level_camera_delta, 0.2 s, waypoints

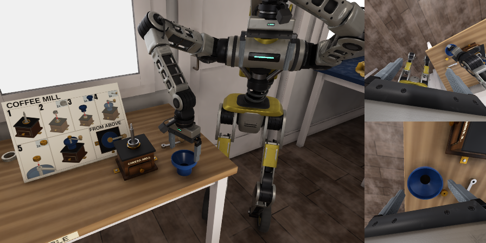R 8 541 706, 0 100 0, -74 0 67, 110. L 227 195 656, 0 100 0, -97 0 24, 110. Base. Camera 637, 0 50 86, 100 0 0

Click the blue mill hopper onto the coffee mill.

R499520501500500500500 L500500500 B500500500
